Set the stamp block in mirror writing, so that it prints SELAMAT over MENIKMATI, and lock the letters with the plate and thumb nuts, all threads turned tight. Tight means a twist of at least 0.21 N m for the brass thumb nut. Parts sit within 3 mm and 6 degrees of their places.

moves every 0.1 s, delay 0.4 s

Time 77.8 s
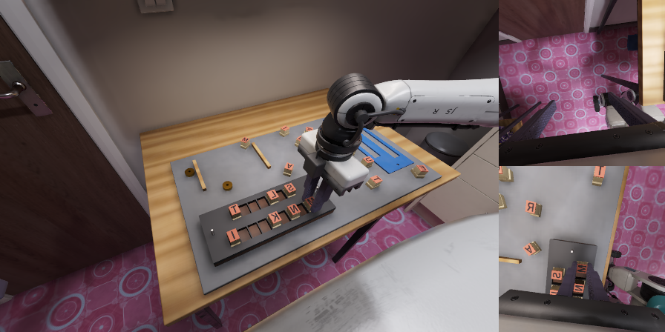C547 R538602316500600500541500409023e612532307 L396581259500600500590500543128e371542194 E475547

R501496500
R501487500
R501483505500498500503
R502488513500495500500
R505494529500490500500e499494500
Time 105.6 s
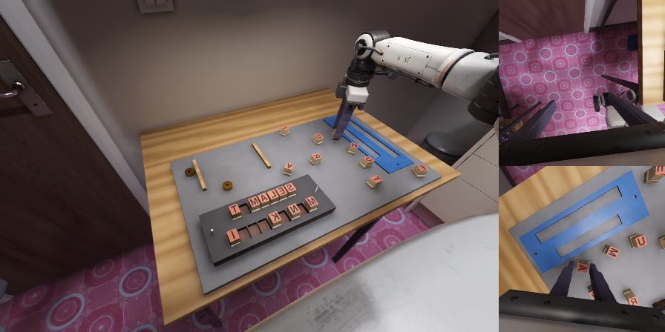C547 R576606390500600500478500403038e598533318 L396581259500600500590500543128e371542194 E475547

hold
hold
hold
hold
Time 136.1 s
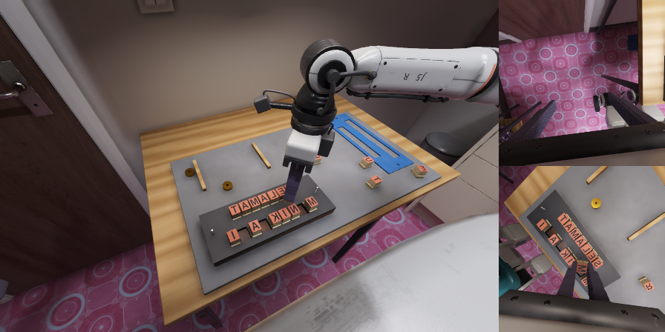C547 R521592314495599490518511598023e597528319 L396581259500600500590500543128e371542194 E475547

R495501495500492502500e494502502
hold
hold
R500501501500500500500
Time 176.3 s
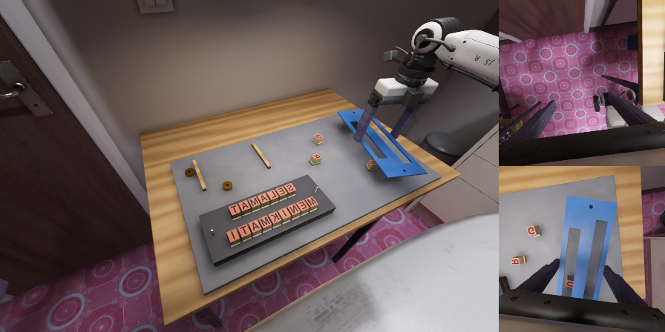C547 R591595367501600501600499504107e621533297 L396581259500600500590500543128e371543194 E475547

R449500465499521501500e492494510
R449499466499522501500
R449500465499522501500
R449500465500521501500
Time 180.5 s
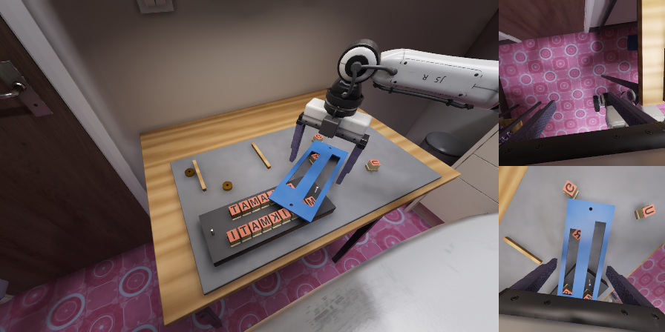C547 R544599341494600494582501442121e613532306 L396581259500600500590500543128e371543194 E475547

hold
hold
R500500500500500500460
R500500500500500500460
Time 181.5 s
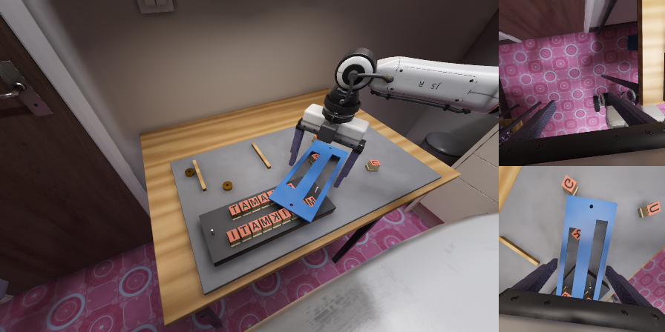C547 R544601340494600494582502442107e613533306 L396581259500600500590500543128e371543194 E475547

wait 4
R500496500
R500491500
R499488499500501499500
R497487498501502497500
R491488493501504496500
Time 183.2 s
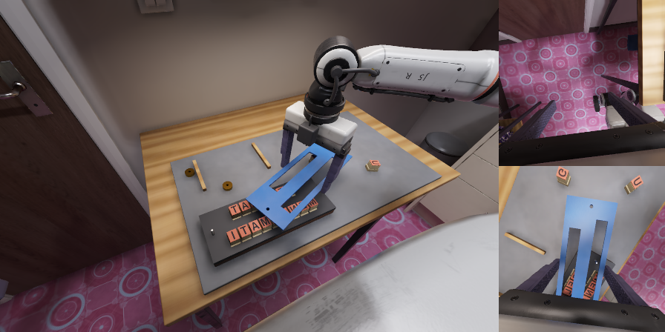C547 R531595329502600498567497426107e603529315 L396581259500600500590500543128e371543194 E475547

R476504480500511501500
R482503485500508500500e481497509
R488502490500505500500e486495505
R494501495
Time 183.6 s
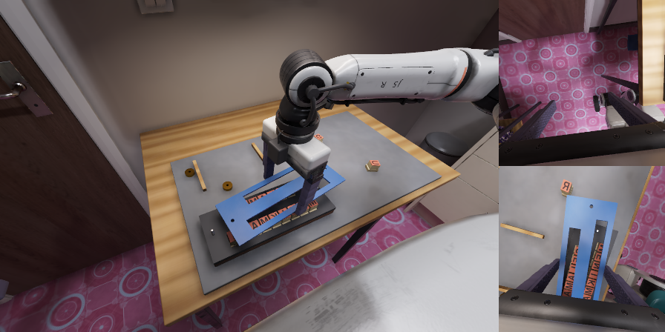C547 R518596317501600500550499413107e592528321 L396581259500600500590500543128e371543194 E475547

R499500498500501501500
hold
R500499500
hold
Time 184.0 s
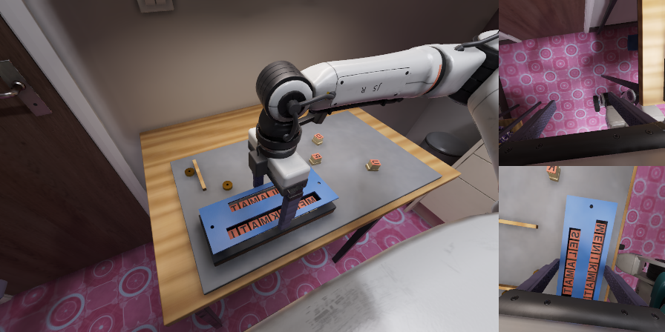C547 R512596312501600500542500409107e586526324 L396580259500600500590500543128e371542195 E475547

R500501500
R500504501
R500505500
R500504500
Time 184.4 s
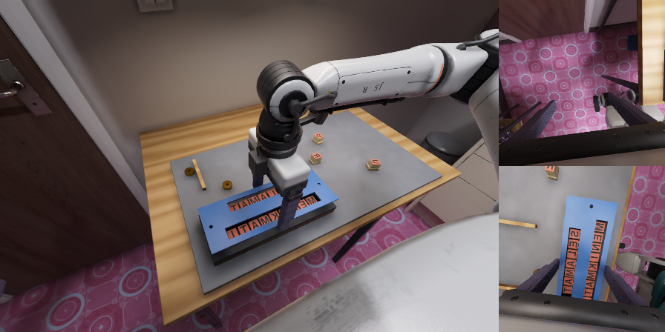C547 R512596312500600500541500409107e586526324 L396580259500600500590500543128e371543195 E475547

R500504500
R500504500
hold
hold
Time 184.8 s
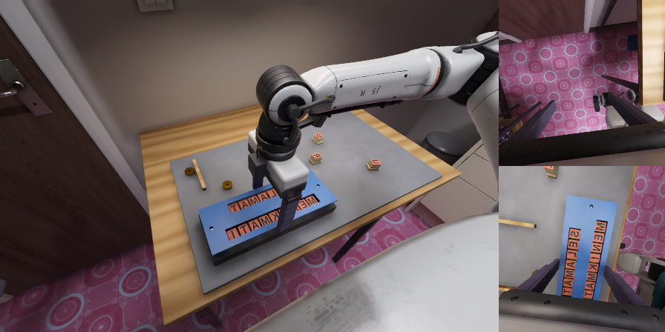C547 R512598312500600500541500409107e586527324 L396580259500600500590500543128e371543195 E475547

hold
R500502500
R500505500
R500506500
R500505500
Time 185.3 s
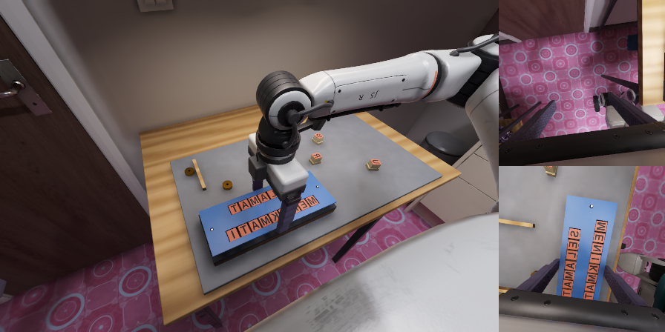C547 R512599312500600500541500409107e586528324 L396580259500600500590500543128e371543195 E475547

R500504500
R500503500
hold
R500501500500500499500
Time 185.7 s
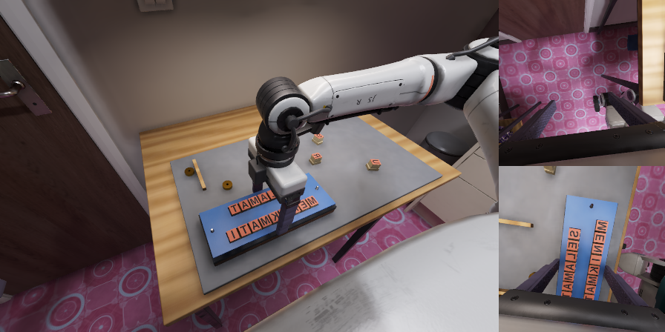C547 R512602312500600500541500409107e586529324 L396580259500600500590500543128e371543195 E475547

hold
hold
R500499500500500500500
hold
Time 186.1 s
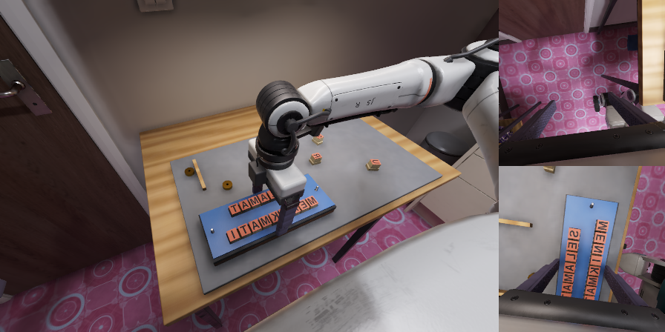C547 R512603312500600500541500409107e585529324 L396580259500600500590500543128e371543195 E475547

hold
hold
R500500500500500500510
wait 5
R500497500
R500489500
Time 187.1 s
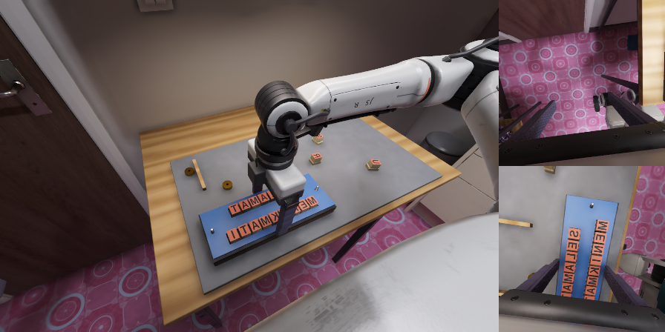C547 R512603312501600500541500409107e585529324 L396580259500600500590500543128e371543195 E475547

R498484502500497500500
R491485507500490500500
R481489516499479500460
R467493529500464500460
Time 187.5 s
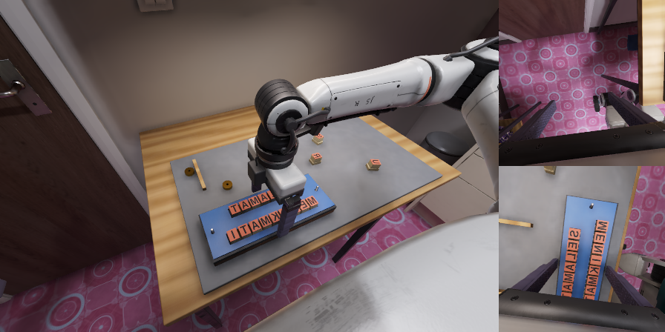C547 R512600312501600500541500409117e585528324 L396580259500600500590500543128e371543195 E475547

R457498536500453500460
R456501536500451500500
R462502532500458501460e465501505
R474502523501471501463
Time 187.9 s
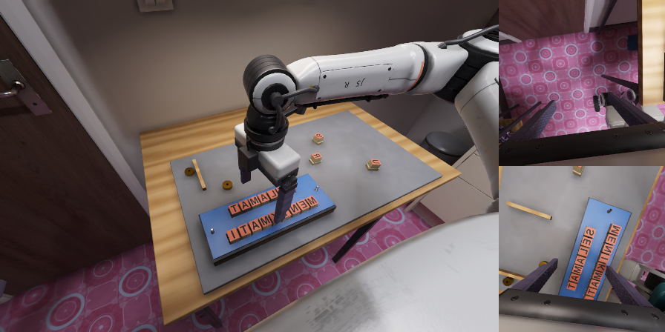C547 R506595318501600500562499422117e582526325 L396580259500600500590500543128e371543195 E475547

R485502513501483501500
R494502505501493501500
hold
hold
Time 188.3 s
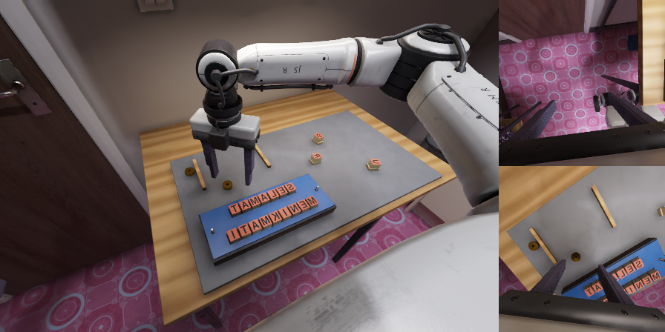C547 R487596333501600499598499481077e561527329 L396580259500600500590500543128e371543195 E475547

hold
hold
hold
R500508501
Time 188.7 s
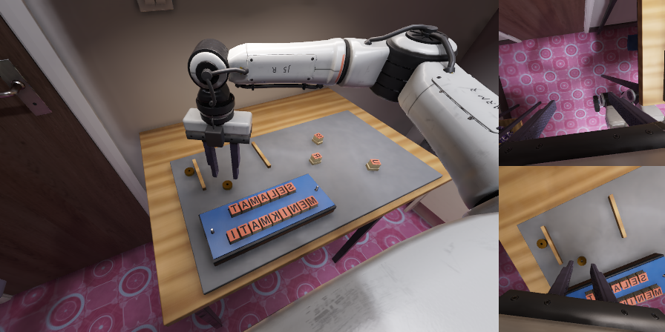C547 R485596335500600500599500487041e560528329 L396580259500600500590500543128e371543195 E475547

R499516501
R499520500
R500519500
R500516500
R500512500
R500508500
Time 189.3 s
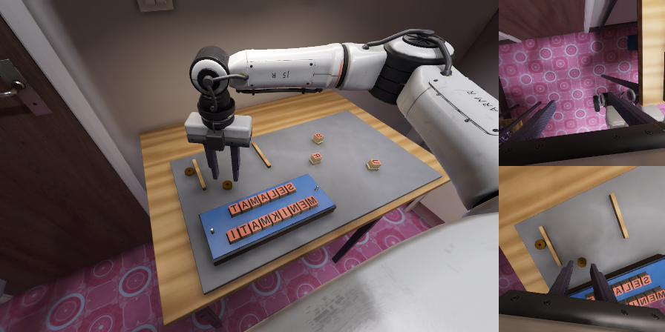C547 R485601335500600500599500487041e560530330 L396580259500600500590500543128e371542195 E475547

R500505500
hold
hold
R500500500500500500460
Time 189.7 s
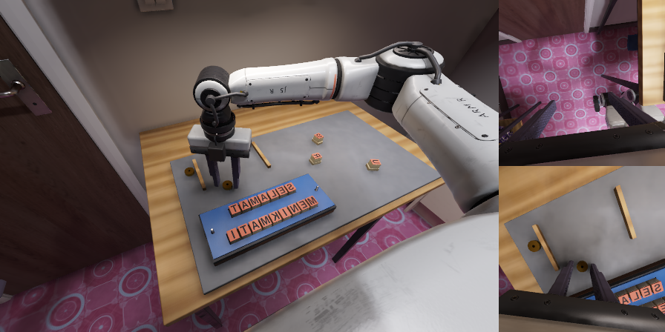C547 R485607335501600500599499487041e560533330 L396580259500600500590500543128e371542195 E475547

hold
hold
hold
hold
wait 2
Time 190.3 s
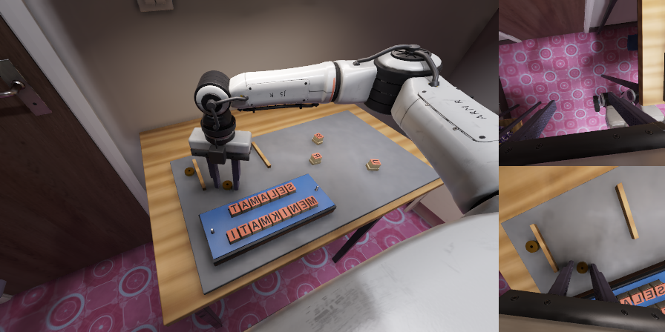C547 R485608335500600500599500487041e560533330 L396580259500600500590500543128e371542195 E475547

hold
R500486500
R501473500500499500500
R504470500500493501500
R508474498500483501500
R516482498501468501500
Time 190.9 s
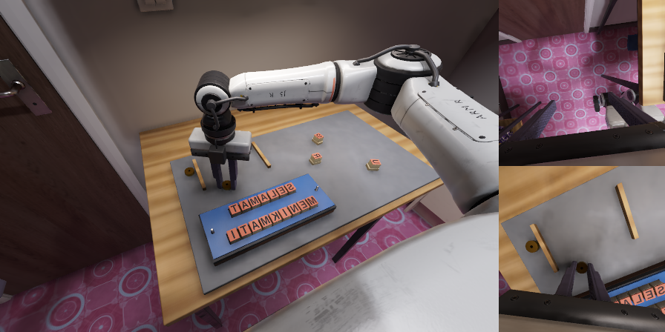C547 R485608335501600500599499487026e560532330 L396580259500600500590500543128e371543195 E475547

R521490497502455501500
R525496496502450501500e527499496
R525499496502448500500e530498494
R525500496503448500500
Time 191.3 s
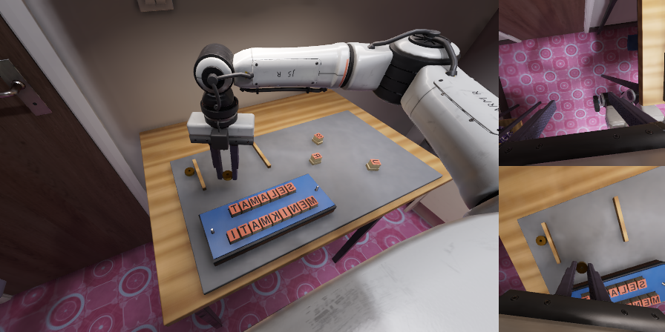C547 R487596334499600500600501500026e563528329 L396580259500600500590500543128e371542195 E475547

R525500496503448500500
R525499497504448500500
R525501496504448499500
R524500496504448499500e528500488
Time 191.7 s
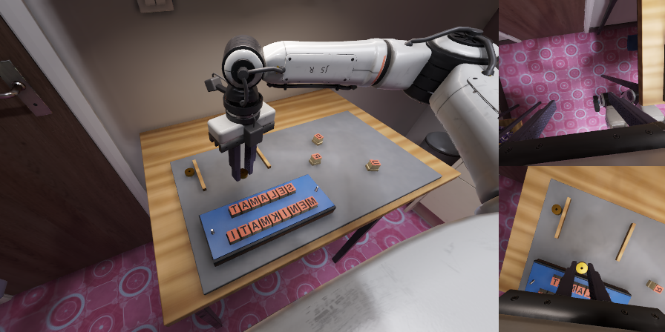C547 R499593333496600503567500575026e578527327 L396580259500600500590500543128e371543195 E475547

R524500497505449499500
R525500496506449499500
R525500496506448498500
R525500496506448497500
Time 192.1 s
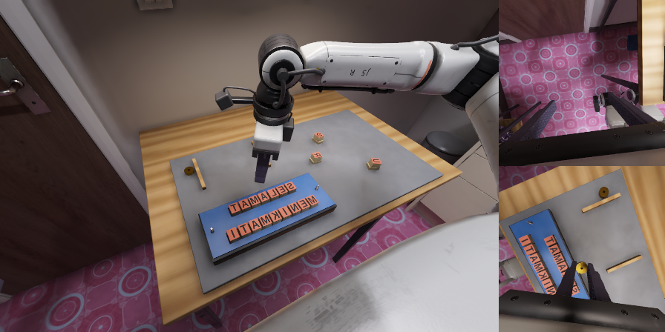C547 R510593331493600505493494600026e591528322 L396579259500600500590500543128e371542195 E475547

R525500496506448497500e524500481
R524500497507449497500
R525500497508449497500
R525500496508448497500
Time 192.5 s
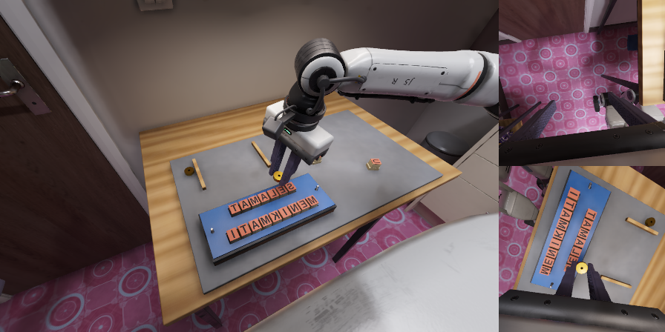C547 R520593330490599508431487571026e601530316 L396580259500600500590500543128e371542195 E475547

R524500496508449496500
R524502496508451496500
R522503497507456496500
R515503498506468497500
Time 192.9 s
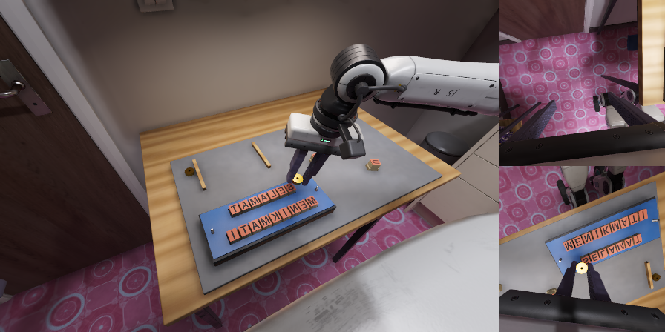C547 R532594328487599510401488489026e616532303 L396580259500600500590500543128e371543195 E475547

R509502498504480498500
R504501499502490499500
hold
hold
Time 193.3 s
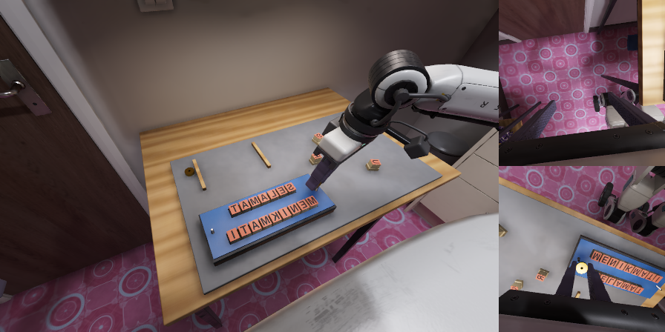C547 R542595326484598511431497428026e624533292 L396580259500600500590500543128e371543195 E475547

R500503500
R501506500
R501505500
R500503501
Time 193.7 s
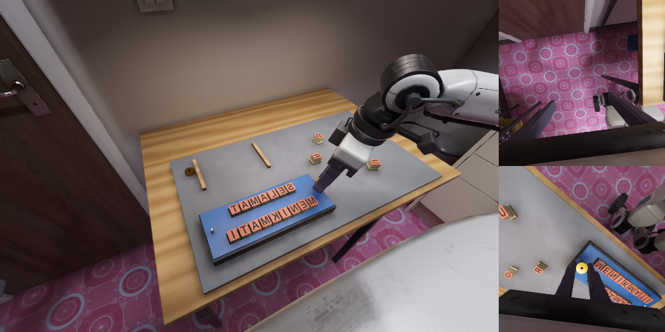C547 R544595326484598512441500419026e625533291 L396580259500600500590500543128e371543195 E475547

R498502501
R497502502
R497502502
R496502503499500499500
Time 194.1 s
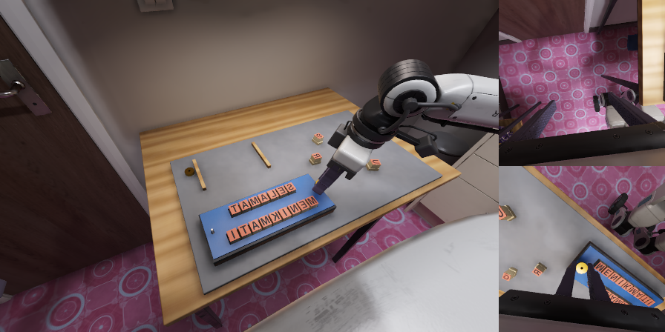C547 R544597326484598512441500419026e625534291 L396580259500600500590500543128e371543195 E475547

R498501502496500495500
R499500501493500491500
R499501500493500490500
R500501500495500492500e484495519 Le500499500
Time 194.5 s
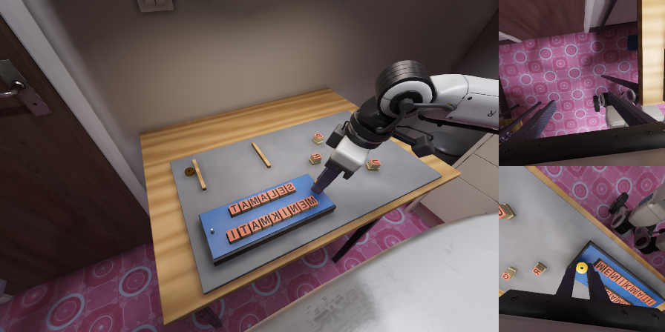C547 R543597327484598512441500419025e624534292 L396580259500600500590500543128e371543195 E475547

R500500500497500496500
hold
hold
hold
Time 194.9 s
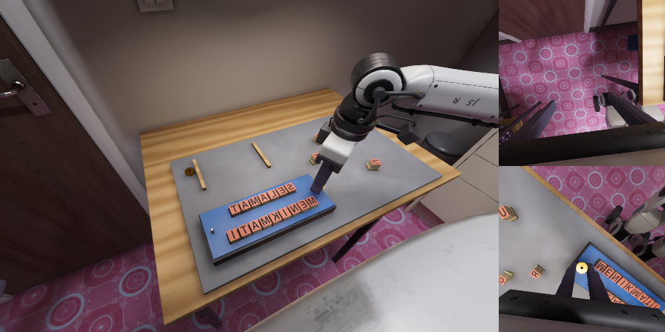C547 R543598327496600502441500419025e617534302 L396580259500600500590500543128e371543195 E475547

R500503500
R500505500
R500505500
R500503500
R500502500
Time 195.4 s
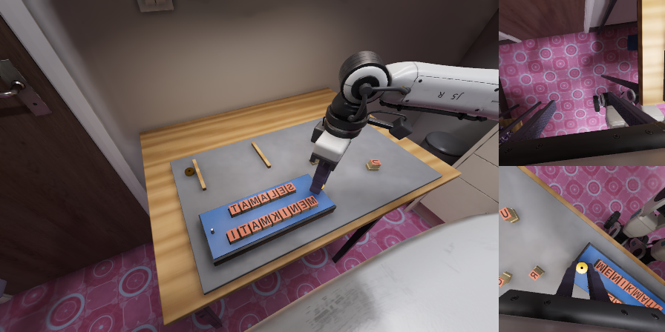C547 R543598327500600500441500419025e615532304 L396580259500600500590500543128e371542195 E475547

hold
hold
L505501507500497500460
L511503516500493500460e499499519
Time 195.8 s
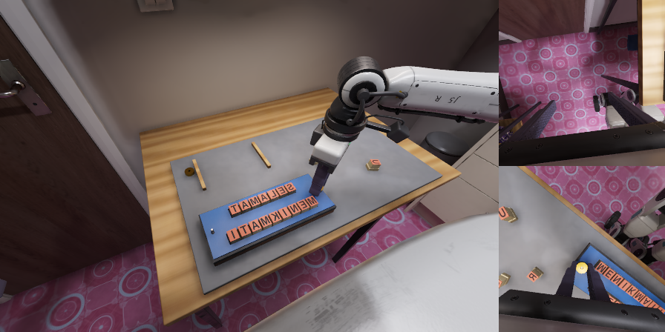C547 R543600327500600500441500419025e615533304 L396580259500600500590500543128e371542195 E475547

L520505530500486500460e499493533
L529507541500481500460e501489545
L532508546500479500460e505484551
L532508546501478500460e509486550
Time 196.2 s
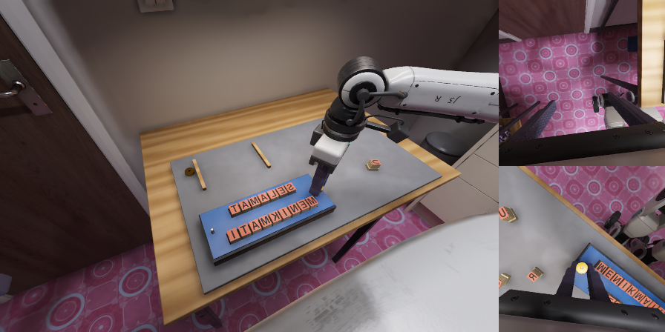C547 R543600327500600500441500419025e615533304 L399581262500600500588500548123e371542199 E475547

L532508546501478500478e513488549
L533508547501478500500e518492550
L533509547501478499500e521498547
L532510547501478499500
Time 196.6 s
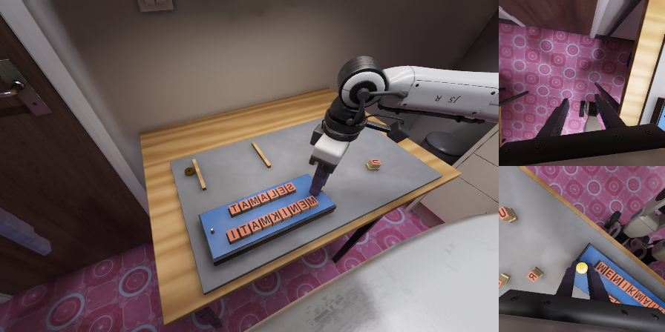C547 R543599327500600500441500419025e615532304 L410583279500600499572501570052e372538215 E475547

L532509547501478500500
L533509547501478500500
L533509547501478499500
L533509547501478500500
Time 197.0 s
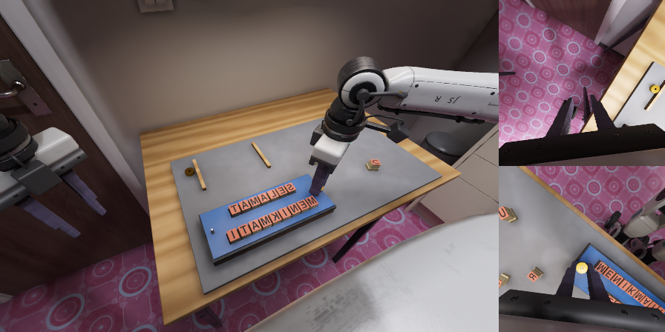C547 R543600327500600500441500419025e615533304 L424588300500600499544501590041e380535238 E475547

L533509546501478500500
L533508546502478500500
L531509545502479500500
L528508541501482499500
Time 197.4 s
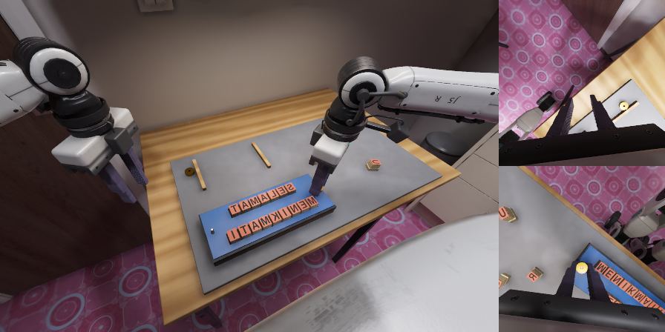C547 R543600327500600500441500419025e615533304 L440592323500600499507502600041e400536262 E475547

L520506530501487499500
L513504518502491500500
L506502508
L502501503
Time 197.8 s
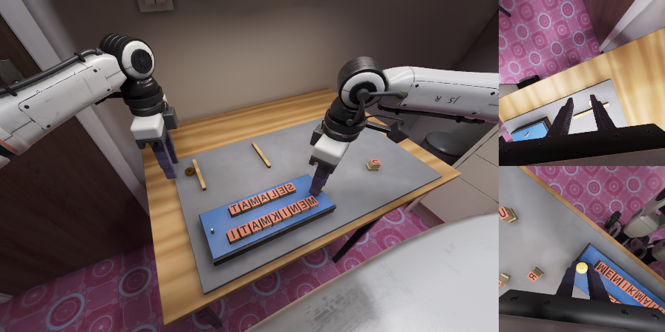C547 R543600327500600500441500419025e615533304 L452595340499600499479501598041e417536272 E475547

L500501501
hold
hold
hold
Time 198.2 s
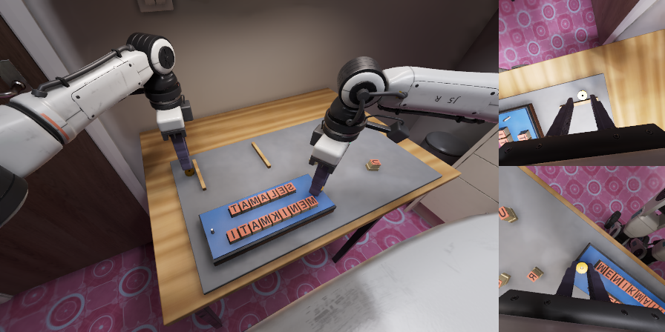C547 R543600327500600500441500419025e615533304 L457596347499600500468500595041e431535277 E475547

L500508501
L500517501
L500520500e500508500
L500519500e500506501
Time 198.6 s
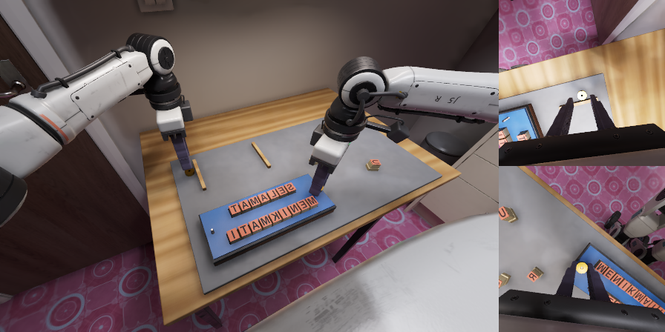C547 R543600327500600500441500419025e615533304 L457596347500600500468499595041e431535276 E475547

L500516500
L500512501
L500508500
L500505500
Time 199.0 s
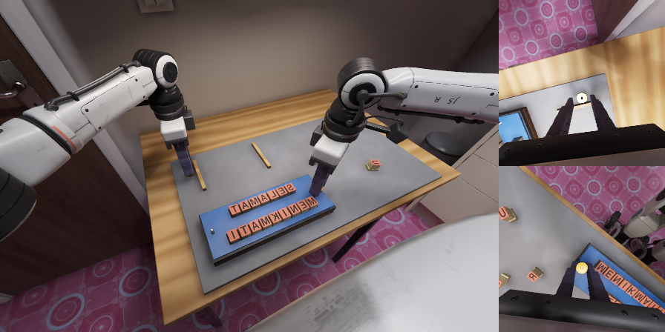C547 R543600327500600500441500419025e615533304 L457604347500600500468500595041e431538276 E475547

hold
L500501500
L500501500499500500460
hold
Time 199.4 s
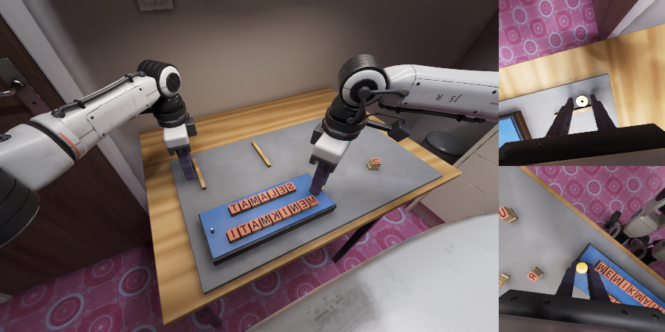C547 R543599327500600500441500419025e615533304 L457607347500600500468500595041e431540276 E475547

hold
hold
hold
hold
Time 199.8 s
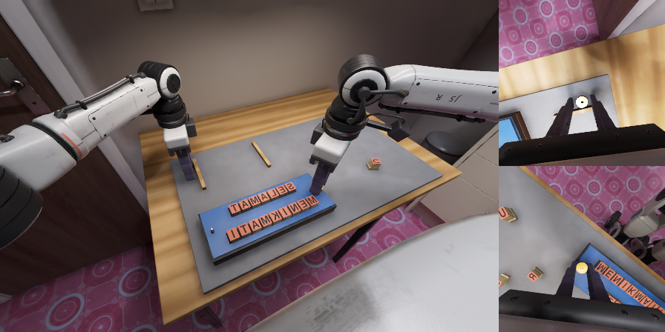C547 R543599327500600500441500419025e615533304 L457608347500600499468500595041e432540277 E475547

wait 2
L500486500
L501473499
L503470493500501499500
L507474485500503498500
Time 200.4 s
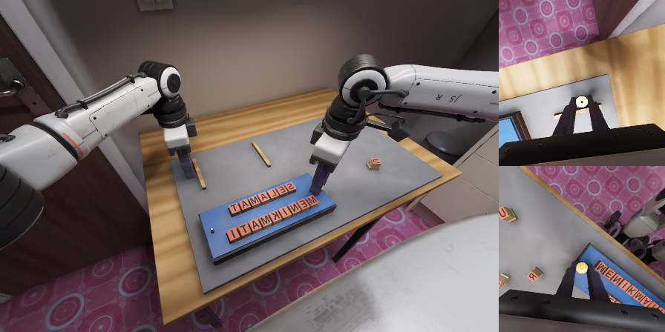C547 R543599327500600500441500419025e615533304 L457608347500600500468500595027e432540276 E475547

L514482472500507496500
L520490459499509495500e465504487
L521496453499510494500e465505485
L522499451499511494500
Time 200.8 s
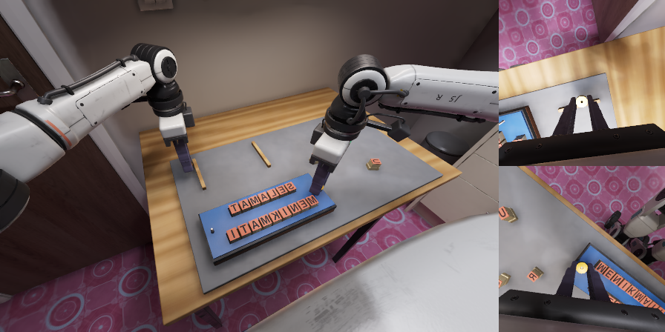C547 R543599327500600500441500419025e615533304 L458597345500600500470500595027e427535275 E475547

L523502451499511494500
L524501452500510493500
L523502453500510494500
L520504457500510495500
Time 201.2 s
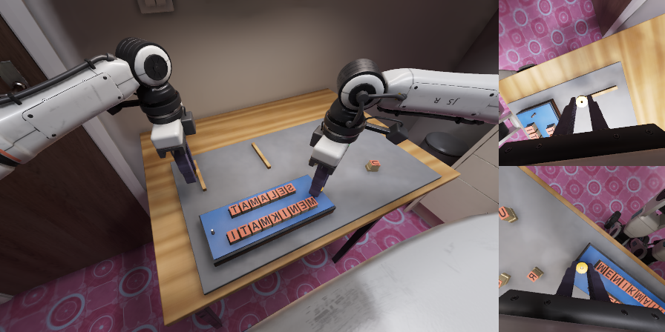C547 R543600327500600500441500419025e615533305 L466594327508600501483501599027e412538269 E475547

L516504468499507496500
L510503481499504497500
L505502491499502498500
L502501497500501499500
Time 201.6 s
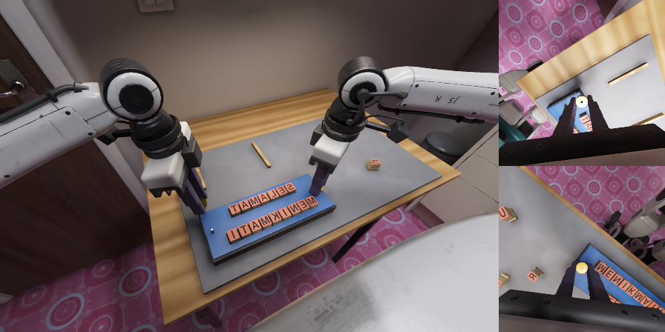C547 R543600327500600500441500419025e615533304 L476594306516599500499500600027e404544264 E475547

hold
L500500501
hold
hold
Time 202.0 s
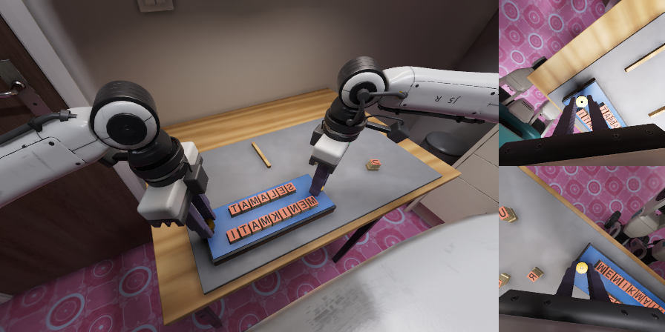C547 R543600327500600500441500419025e615533304 L480595298520598499505500600027e403546263 E475547

L501503500
L501505500
L501505500e498499499
L500504500
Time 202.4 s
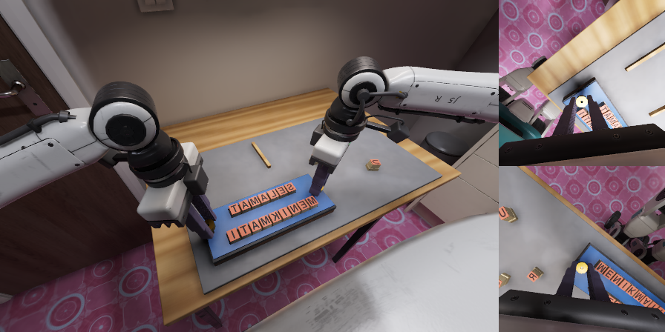C547 R543600327500600500441500419025e615533304 L480595298520598499505500600027e403546263 E475547

L501502501
L503502500
L504502500
L504501500500500501500
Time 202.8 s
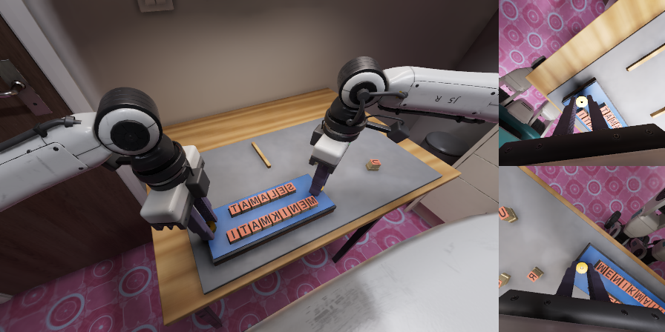C547 R543600327500600500441500419025e615533304 L480597298520598499505500600027e403546263 E475547

L503500500500500506500
L502501500501500511500
L501501500501500512500
L500501500500500510500
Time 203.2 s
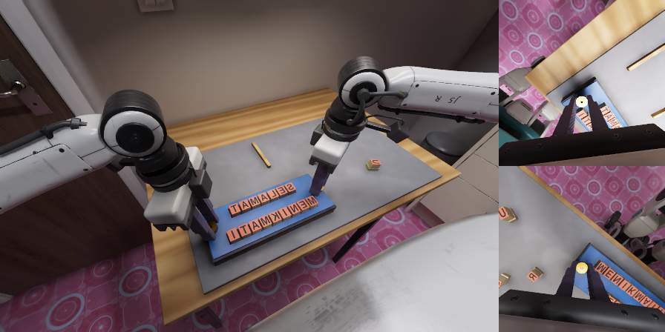C547 R543600327500600500441500419025e615533304 L481598298518598499505500600027e404546264 E475547

L500501500500500505500
hold
L500500500500500500500
hold
